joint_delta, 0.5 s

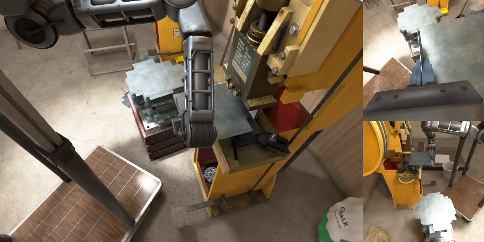R joints 52 100 125 101 -106 -103 -13, 418 -398 812, 54 55 -63, 72 -69 1, 5. Torso joints 234. Camera 30 -631 1373, 53 32 -79, 51 -86 -1

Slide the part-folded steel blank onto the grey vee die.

R510481531346566492627495 T501
